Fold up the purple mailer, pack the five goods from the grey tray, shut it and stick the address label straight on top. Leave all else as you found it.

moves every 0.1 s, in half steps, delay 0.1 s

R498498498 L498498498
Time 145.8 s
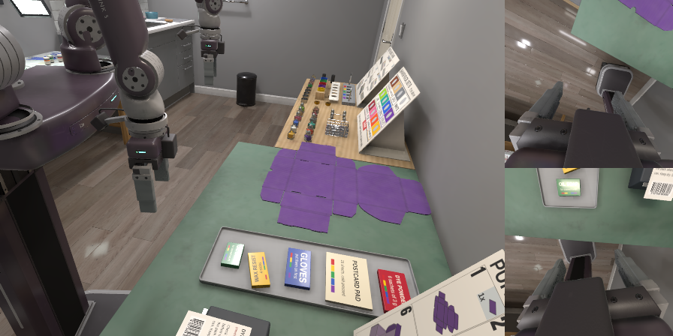C530 R457592377499600500501500400094e434469375 L469574520500600501501501400094e430466492

B500503499
B501510496
B502520492
B502529488
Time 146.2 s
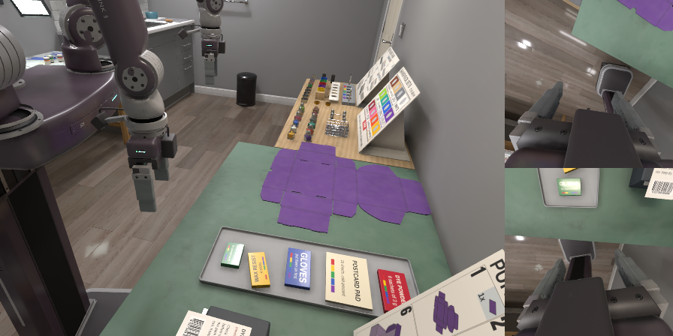C530 R457592379499600500500500400094e434469377 L470573521500600501500501400094e431466494

B503538484
B504546481
B505553479
B506558477
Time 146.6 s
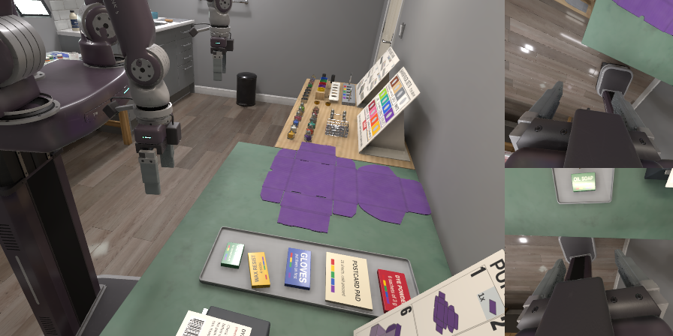C530 R456592394499600500495500400094e433469391 L476574535500600501495501400094e436466508

B506562475
R500500502 B506565473
B507566473
B507566474
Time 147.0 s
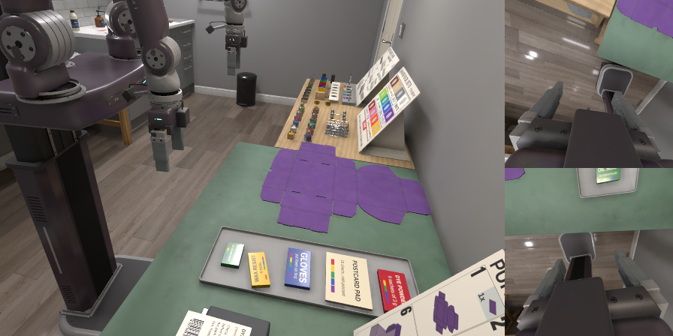C530 R457592416499600500487500401094e433469414 L488574555500600501487501401094e445466530

B506564474
B505560475
B505555478
B505548481
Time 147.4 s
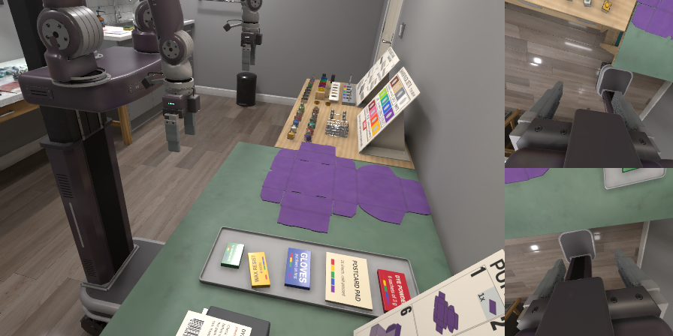C530 R459592438499600500479500402094e436469438 L501574575500600500479500402094e457466553

B504541483
B502533486
B502524490
B501514495
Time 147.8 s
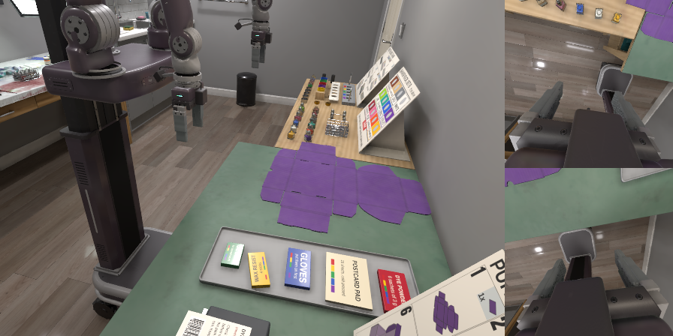C530 R462592452499600500475500403094e438469454 L510574586500600500474500403094e465466567

hold
hold
hold
hold
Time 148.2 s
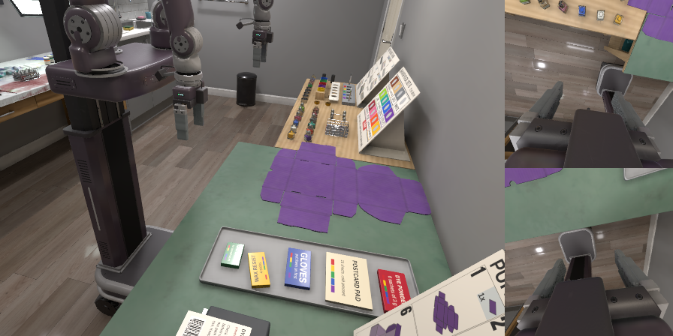C530 R462592453499600500474500403094e439469457 L511573586500600501474501404094e467466570

hold
hold
hold
hold
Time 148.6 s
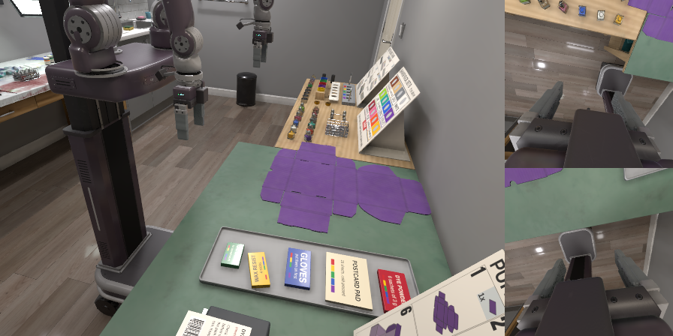C530 R462592453499600500474500403094e439469457 L511574587500600500474500404094e467466570

R544500502500500496500 L516506461500500498500
R590502505498500494460 L536516426500500496460
R608504506498500494460 L548522413498500494460
R611504508500500492460 L548522411498500494460
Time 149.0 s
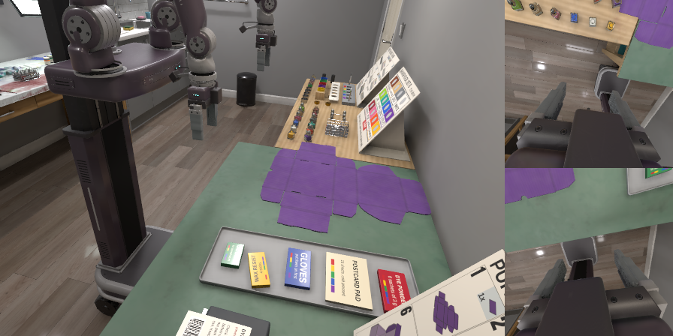C530 R474593454501600499474499403076e444471458 L516576577502600501474501404068e470467567

R607502509499500490460 L546518414498500494460
R605502509499500490460 L544518414498500492460
R607502509497500490477 L542518414496500492485
R608502506497500490500 L544518414496500492500
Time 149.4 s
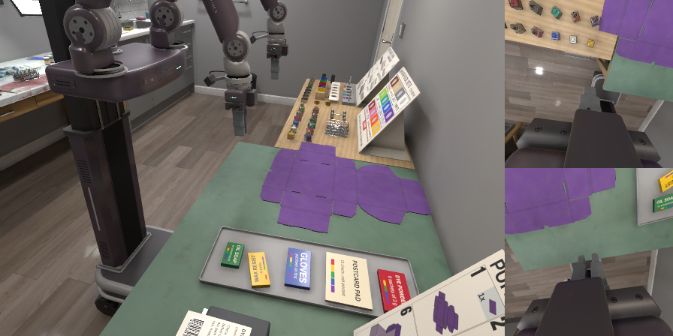C530 R502594456507600498474500403000e457480460 L528582555506600499474501403000e478473556

R609502508499500490500 L546520414
R609502508499500490500 L546520412498500494500
R606500507497500490500 L544520412498500492500
R606500507497500490500 L544518414496500492500
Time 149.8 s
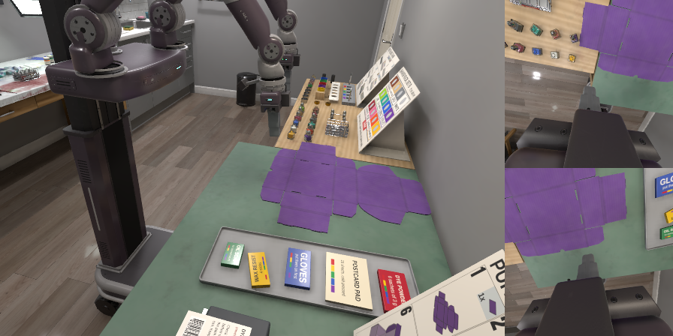C530 R523595458512599497474500403000e465488461 L538586539510600499474501403000e483478548

R607502509497500490500 L544518414496500492500
R598502507497500490500 L544520414498500492500
R560500505 L546520414498500494500
R518498501 L546518412496502494500
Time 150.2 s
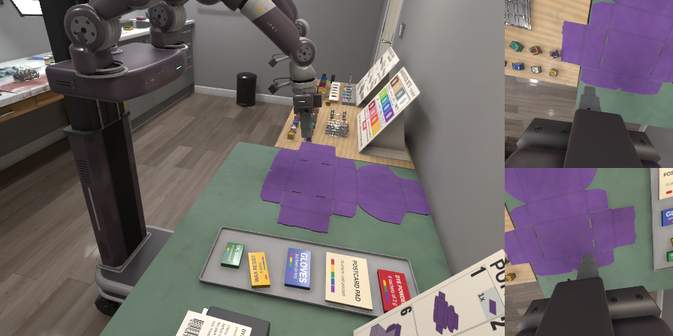C530 R545596460517598495474500403000e475502463 L548591520514599497475501403000e489487538

L542518412496502492500
L538518420498500492500
L524510451
L509502484
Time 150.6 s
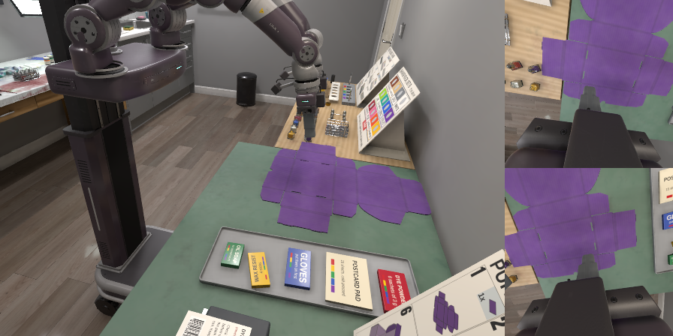C530 R546596460518598495474500403000e475503463 L557595502517598496474501403000e493499528

hold
L498498502498500498500
hold
hold
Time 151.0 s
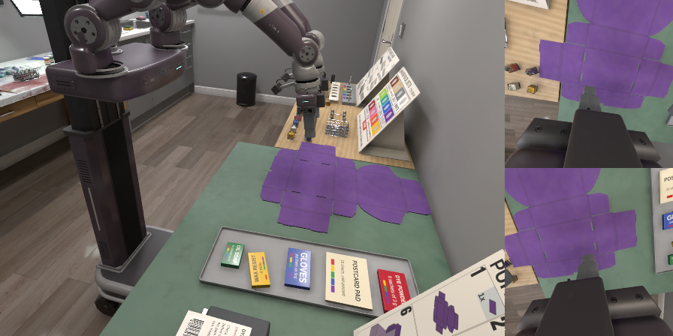C530 R546596460518598495474500403000e475503463 L558595501518598495474500403000e494500527

hold
hold
L498496500
R496496500 L496496500
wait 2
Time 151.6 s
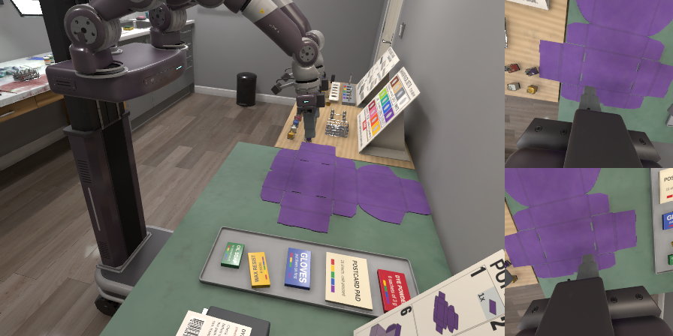C530 R546596460518598495474500403000e475503463 L558595501518598495474500403000e494500527

hold
hold
R498506500e502512500 L498504500e502510500
R498518500e502524500 L498516500e502522500
R498530500e502536500 L498530500e502536500
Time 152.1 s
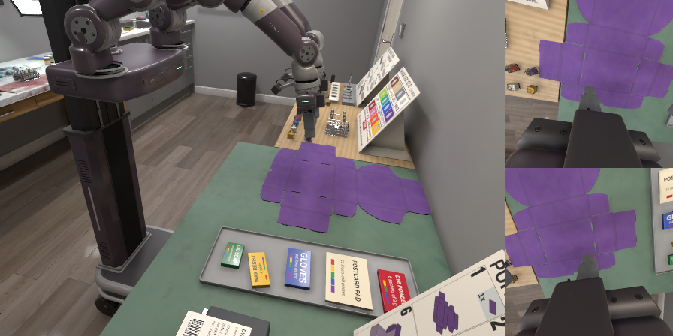C530 R546596460518598495474500403000e475504463 L558595501518598495474500403000e494501527

R498540500e502544500 L498540500e502544500
R498546500e504548500 L498548500e504550498
R498542500e502546500 L498542500e504546500
R498536500e502542500 L498536502e502542500
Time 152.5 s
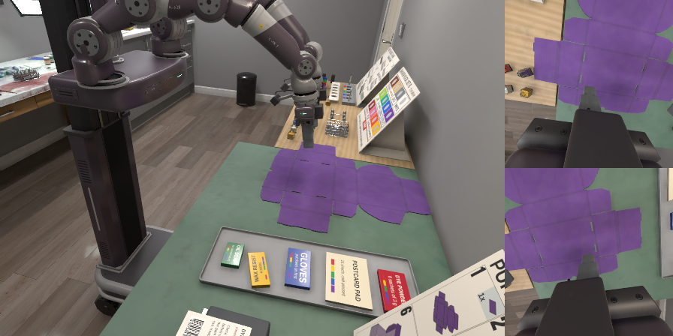C530 R546605460518598495474500403000e476512463 L558605501518598495474500403000e494509527

R496532502e500540500 L496532502e500540500
R496538502e500544500 L496536500e502544500
R498540500e502546498 L498540500e502546498
R498536500e502542498 L498536500e502542500
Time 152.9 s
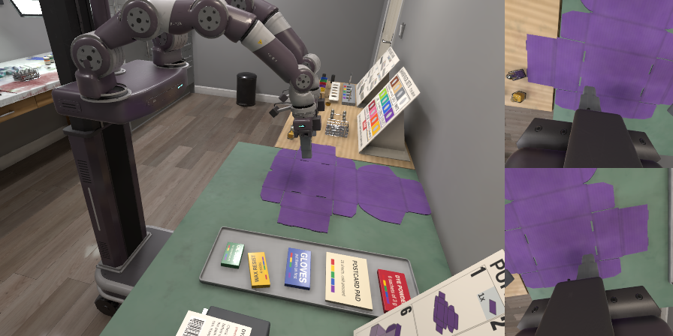C530 R546614460518598495474500403000e476521463 L557613501518598495474500403000e494518527

R498532500e502540498 L498534500e502540500
R498532500e502540498 L498534500e502540500
R498532500e502540498 L498532500e502540500
R498536500e502542498 L498534500e502540500
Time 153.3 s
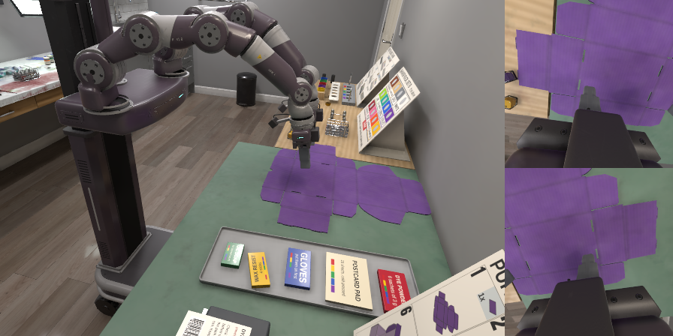C530 R546622460518598495474500403000e476529463 L558622501518598495474500403000e494526527

R498534500e502540498 L498534500e502540500
R498530500e500536498 L498530500e500538500
R498522500e498532498 L498522500e498532500
R498510500e498522498 L496512500e500520500
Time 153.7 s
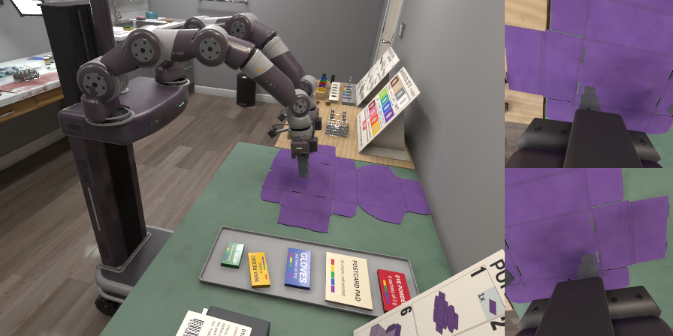C530 R546630460518598495474500403000e476537463 L558630501518598495474500403000e494534527

R496502500
L498498500
hold
hold
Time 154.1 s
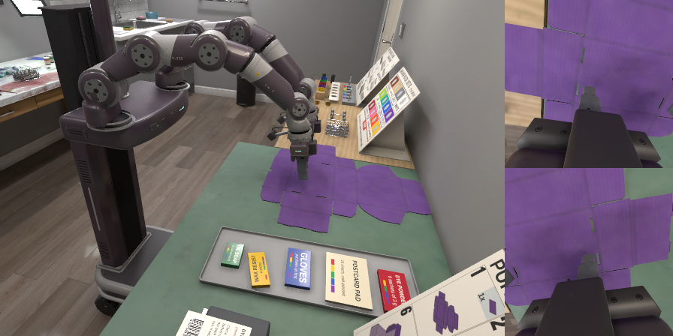C530 R546632460518598495474500403000e475539463 L557631501518598495474500403000e494536527

R500516504 L502512504
R502532506 L504526506
R502536504 L502530506
R500530502 L498528504
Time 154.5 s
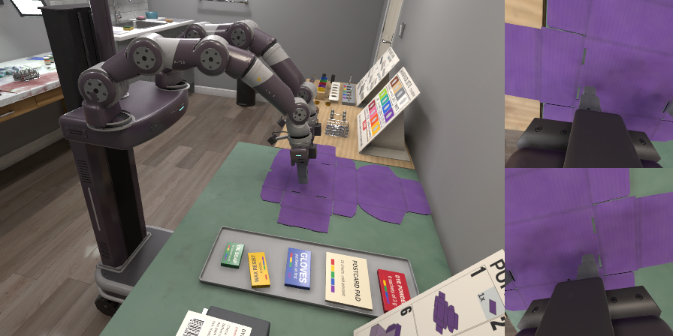C530 R547637461518598495474500403000e476542464 L558635502518598495474500403000e495539527

R496522500 L498522500
R496514500 L498516500
R498510500 L498510500
R498510500 L496510500
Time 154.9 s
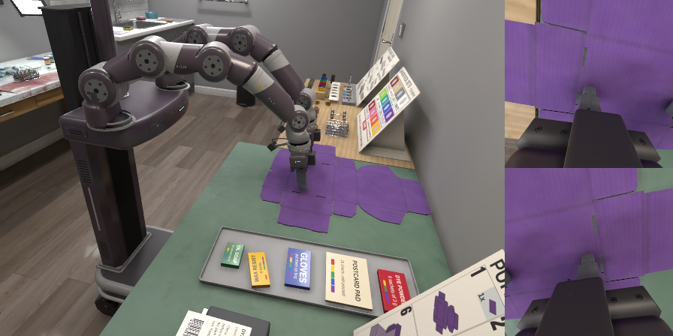C530 R547641461518598495474500403000e477546464 L559640502518598495474500403000e496542527

R498506500
R498506500 L496506500
hold
hold
R482506497 L482506497
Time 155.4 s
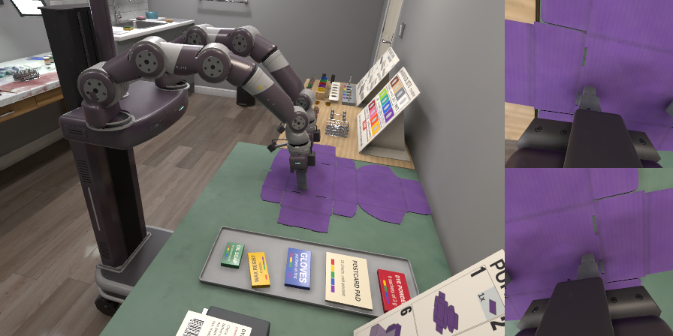C530 R547642461519598495474500403000e478547464 L559640502519598495474500403000e496543527

R468506494502500502500 L466506494502500504500
R454506492502500506500 L452506494
R448508495 L448506495500500506500
R442508499500500506500 L444506499500500506500
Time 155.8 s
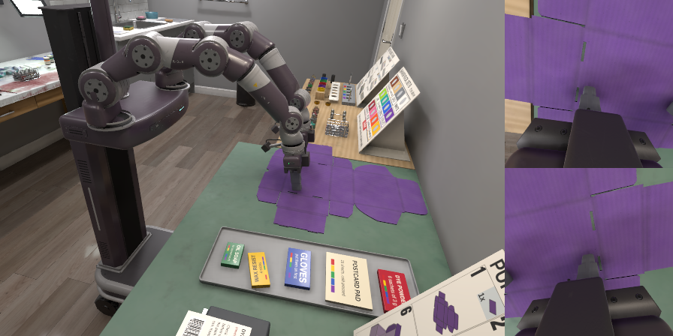C530 R541642460518598496474501403000e476543463 L552640501518598496474501403000e494540526

R436508503502500508500 L440506505502500508500
R434508507502500508500 L434506509502500508500
R432508511500500508500 L434506511502500508500
R431508514500500508500 L433506515502500508500
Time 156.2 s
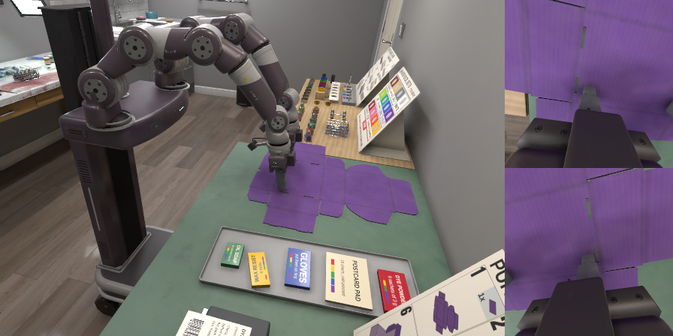C530 R528642461514599497474501403000e472536463 L540640502514599497474500403000e490534525

R429508516502500508500 L433506515
R433508517502500508500 L435506517502500508500
R433508517502500508500 L435506517503500510500
R435508515502500508500 L439506517502500508500
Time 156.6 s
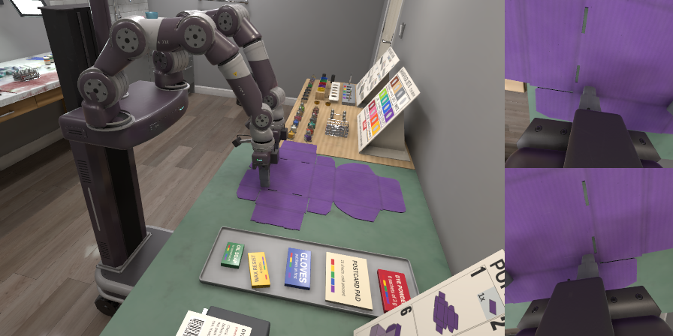C530 R515642464510599498474500403000e467530464 L526641505510599498474500403000e485528525

R439510515502500508500 L441504515502500508500
R443510515 L445504515
R447510515500500506500 L453504514502500506500
R453510512500500508500 L459504512
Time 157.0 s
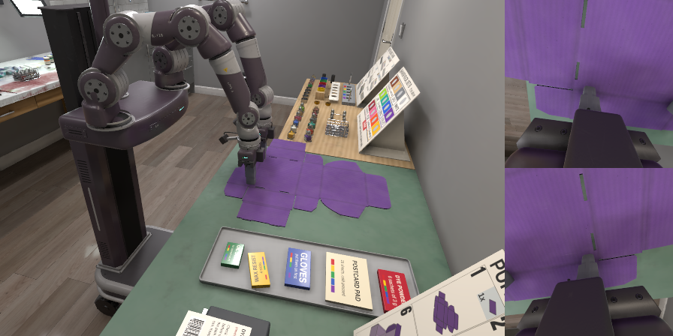C530 R504642467507600499474501403000e463526466 L515641508506600499474500403000e482524526

R460510510 L466504510500500504500
R472510505502500504500 L478504505
hold
hold
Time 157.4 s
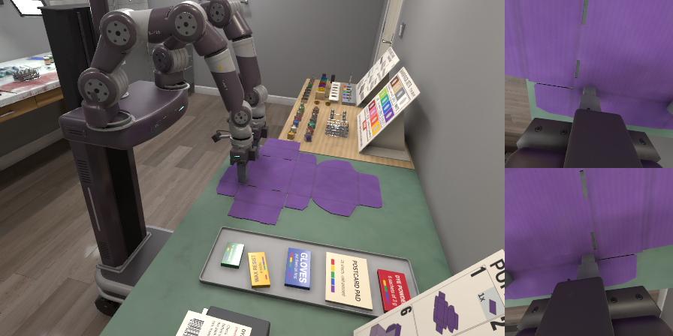C530 R498642468505600500474501403000e461524467 L509641510504600499474500403000e480522526

hold
R480506501500500504500 L486504501
R468506502 L474504503502498502500
R458506504 L462504504
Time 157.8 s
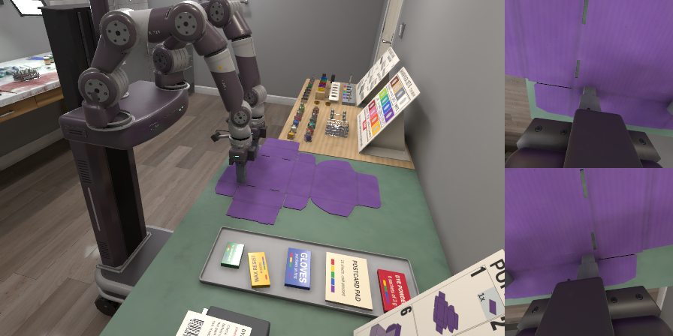C530 R497642468504600500474501403000e461524467 L508641510504600499474500403000e479522526

R452506504500500504500 L456504504500500502500
R450506505 L456504502500500504500
R452506504500500504500 L456504504
R458506504502500504500 L462504504500500502500
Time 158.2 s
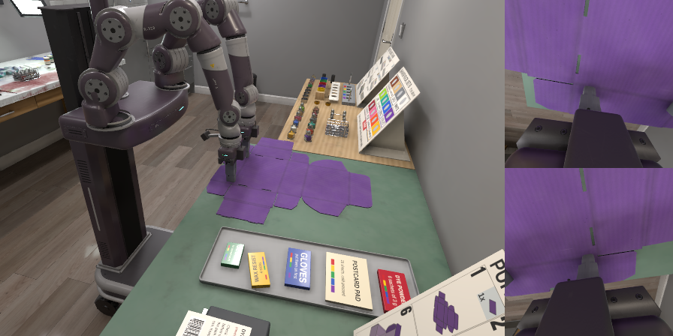C530 R488642469502600500474500403000e458521467 L499641511502600500475500403000e476520525

R466506502502500504500 L466504504
R476506501 L482504501500500502500
L492504500
hold
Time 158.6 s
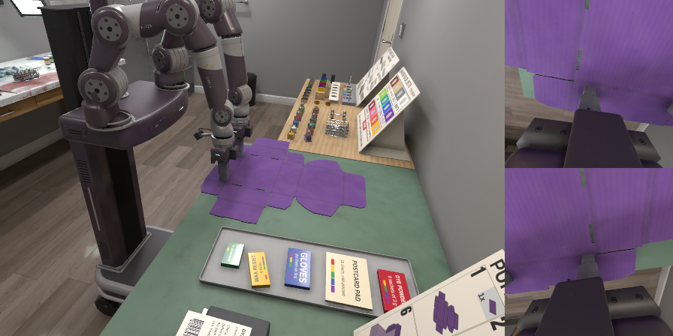C530 R483642469501600501474501403000e456520467 L494641511500600500474500403000e474519524

hold
R490482491 L500482508
R485464477 L501462518
R482472461500502500500 L506470536500502500500
R475492445 L511490552
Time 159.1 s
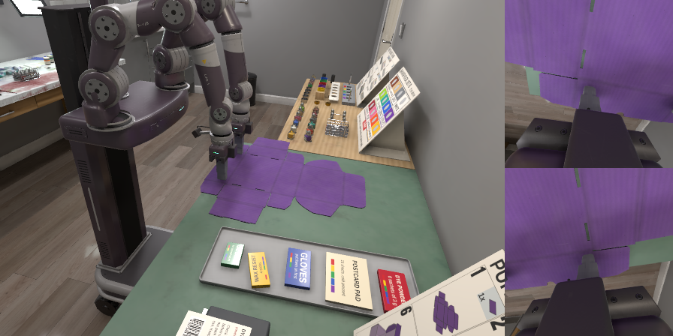C530 R481638467500600501474501403000e453517466 L494637513500600500474500403000e473515527

R473502437 L515500559
R473504437 L515502561
R471510439498502500500 L513502561
R473514447 L511504562
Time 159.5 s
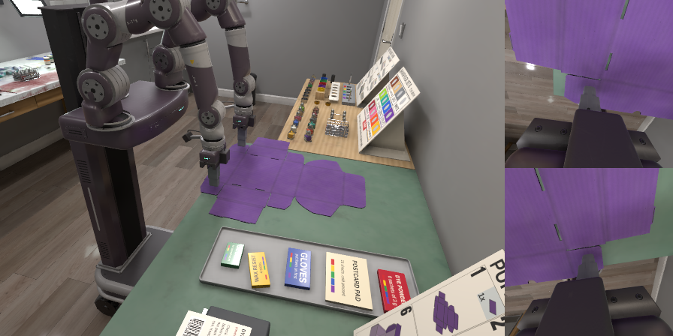C530 R476638454500600502474502404000e451515457 L497637525500600500473500404000e475514535

R484512467 L513508559
R495510488 L513512553502502498500
R500510498 L508512532
R498510500 L503512512
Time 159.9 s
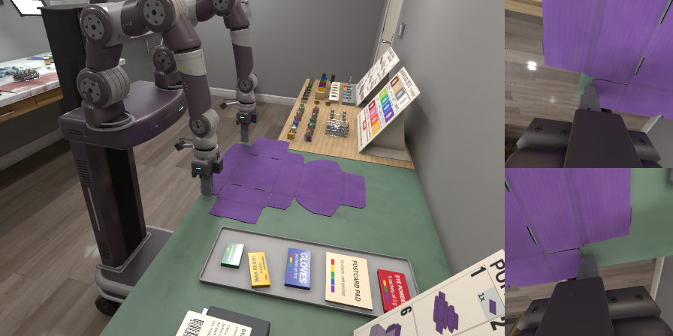C530 R473641447500600501473501404000e451517451 L500638538500600500473500404000e479515543

R498510500 L500510502500500500500
R498508500 L498508500
R498504500 L500508500
L500508500
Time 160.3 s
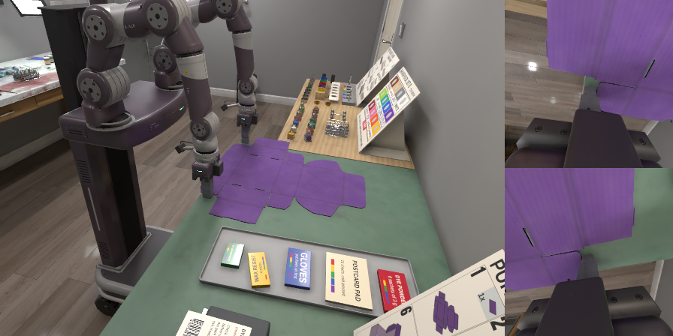C530 R473643447500600501473501404000e452519451 L500641540500600500473500404000e480517544

hold
L498502500
hold
hold
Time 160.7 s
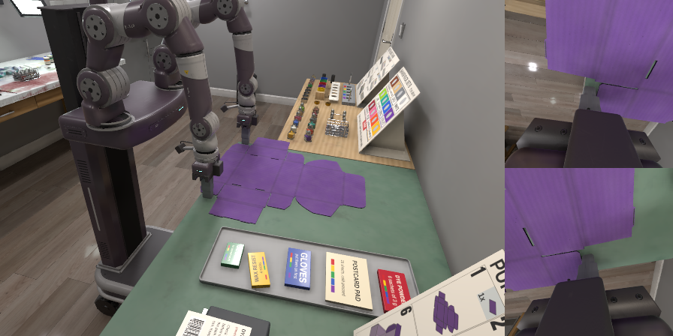C530 R473643447500600501473501404000e452519451 L500642540500600500473500404000e481518544

R498502502 L498500496
R500502504 L496500494
R500502506 L496500492
R501502510 L495500490
R503502512 L496500492
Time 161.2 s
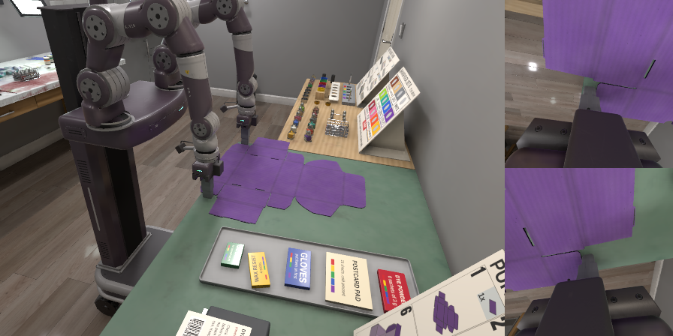C530 R473643447500600500473500404000e452519452 L500642539500600500473500404000e481518543

R503502510 L498500494
R503500510 L498498494
R503498510 L498496494
R503492510 L498492494
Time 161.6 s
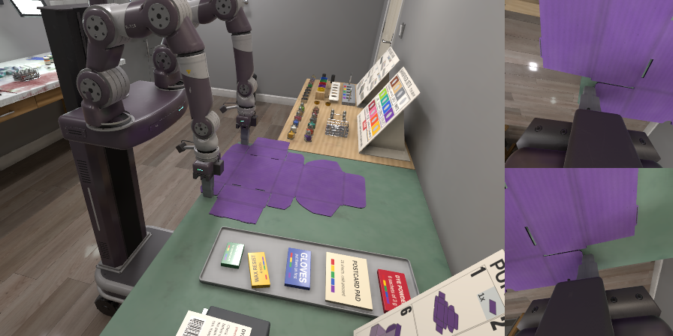C530 R473643448500600500473500404000e453519453 L500642538500600501473501404000e481518542

R501486510 L496486494
R501478510 L493478490
R503472512 L493472488
R503470516 L495470486
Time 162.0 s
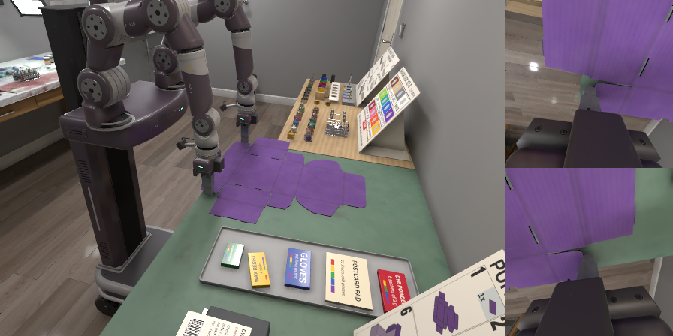C530 R473640448500600499473499404000e451517453 L500639537500600501473501404000e479516542

R505468518 L495468482
R505472522 L493472478
R505478520 L493478480
R500492500508502498500 L500492500492500502500
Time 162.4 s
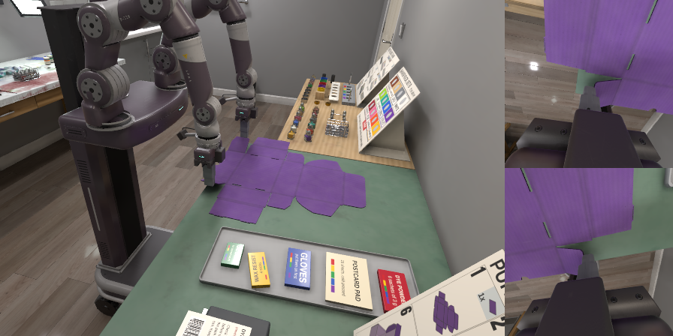C530 R474633451500600499473499404000e447511456 L499632535500600501472501404000e474511542

R493506480514502495500 L505508520486500503500
R493524472516500495500 L507524528484500503500
R493536478516500495500 L505534524484500505500
R493538490516500495500 L503536512484500505500
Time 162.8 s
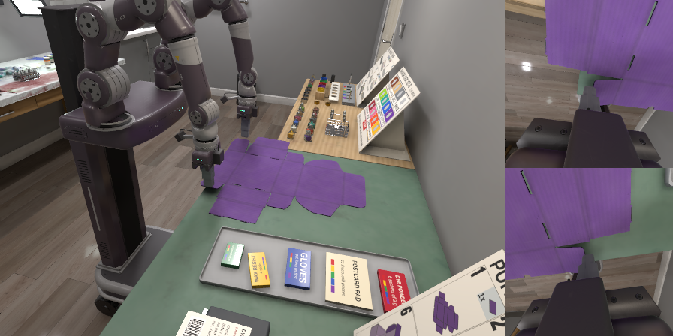C530 R473635448502600508472508404000e446513451 L500634537498600493473493404000e476512546

R498530500512498495500 L498532500486500503500
R503516512506498496500 L493518488
R503502520502500498500 L493502480
R503486520 L493486482
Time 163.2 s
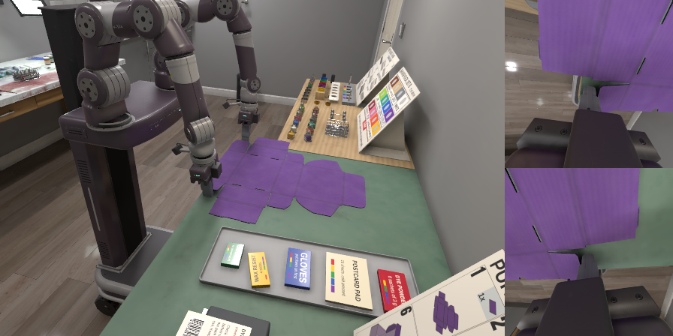C530 R473642449505598517473518405000e447520448 L499641537495599484473483405000e479519549

R503474518 L493474482
R503472524 L491472478498500500500
R506474530 L491472472
R508474538 L488472463
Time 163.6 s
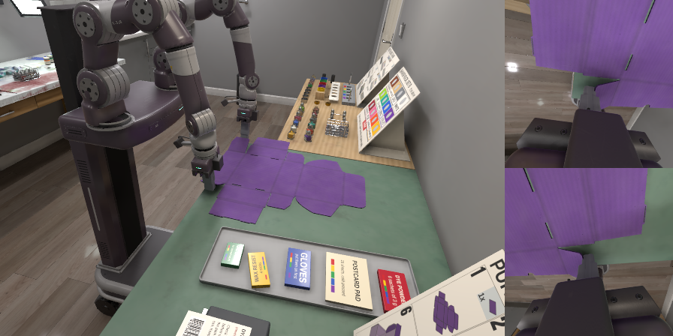C530 R474636452505599516473517405000e445514451 L499635534496599484473484405000e475513547

R510476546 L486476455
R515478549 L485480451
R517486553 L483486449
R515496555 L483496447
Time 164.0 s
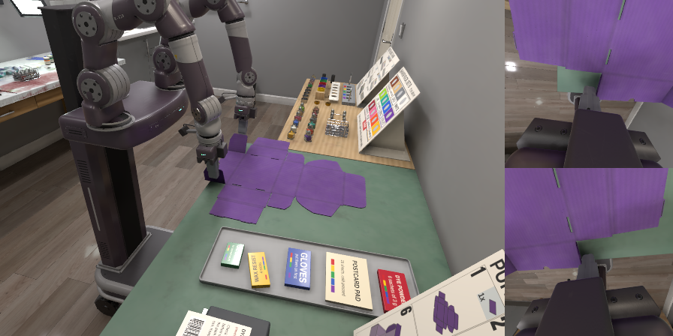C530 R477632460505599516473517405000e445512456 L496631525495599484473483405000e472511542

R513506555 L483508449
R512520547 L484520455
R512528537 L486528463
R507532526 L491532476
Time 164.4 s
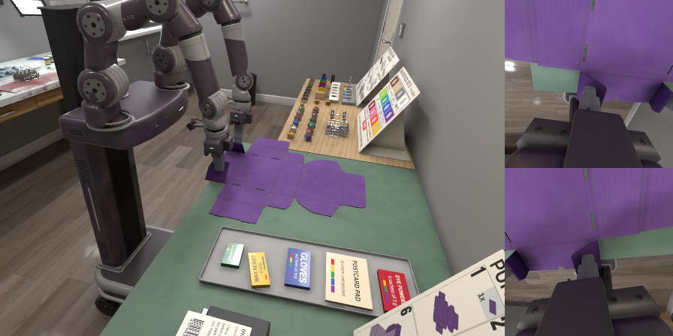C530 R480634473504599516473517405000e450515464 L492634513495599484473483405000e471514533

R503532516 L493532486
R500522508 L498524494
R498514502 L498512500
R498508500 L498506502
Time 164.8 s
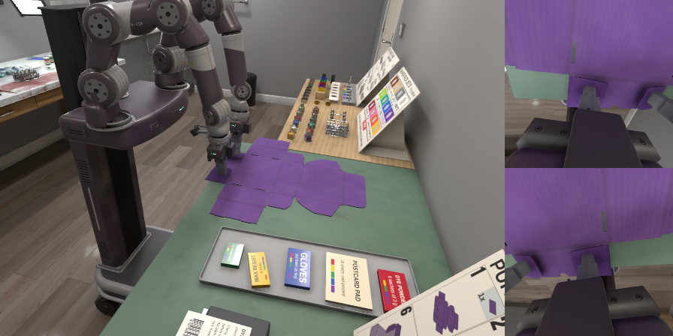C530 R481640476505599517473517405000e452519465 L492640510495599484473483405000e473518531

R498506500 L498506502
hold
hold
hold
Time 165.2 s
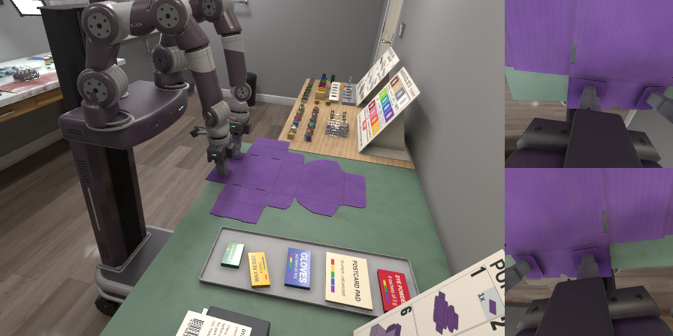C530 R481641476505598517473518405000e452520465 L492640510496598483473482405000e473519531

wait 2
R498464498498500500500 L498464502504500500500
R498420496496500502500 L500422502506500500500
R505404488494500502500 L512404505506500498500
R515412475492500502500 L527412511506500498500
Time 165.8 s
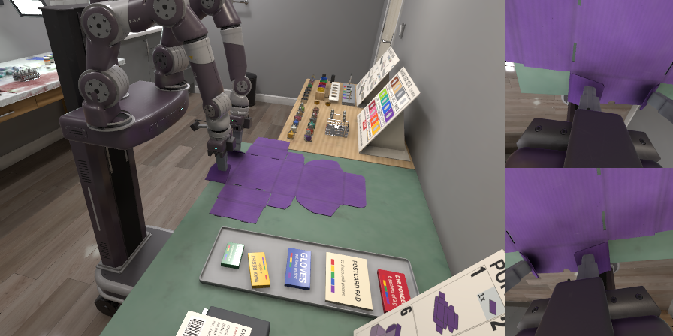C530 R481633475504599516473516405000e449513465 L492632510496599485473484405000e470511532

R533444450492500502500 L555444521506500500500
R552476427494500502500 L582476530508500500500
R562496419494500502500 L594496533508500500500
R562502417492500502500 L596504535508500498500
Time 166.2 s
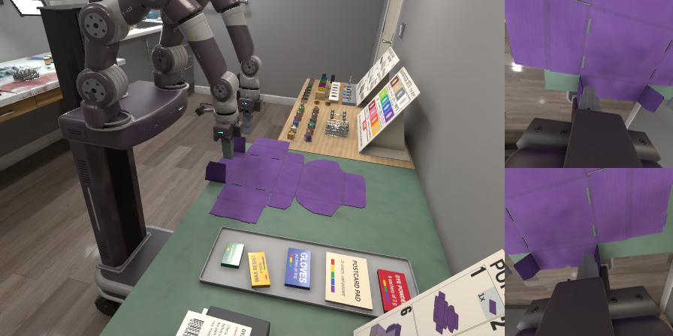C530 R488620466503599511473512404000e447506461 L503619515497599489472489404000e470505537

R558502417492500500500 L594504537508500498500
R556502419492502500500 L594502537506500496500
R560506419490502501500 L594506535506500496500
R562510421490500501500 L594512531508500498500
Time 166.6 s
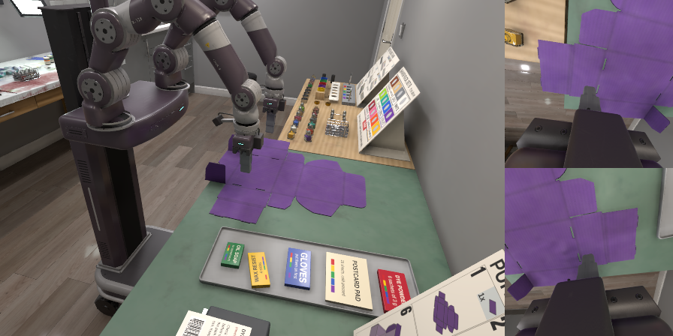C530 R502621448501600507473507404000e455512453 L525620522498600494472494404000e481512540

R567526434492500500500 L591526519508500496500
R568544450492500500500 L582544506506500496500
R554566467 L562566499504500496500
R535578482 L540578496
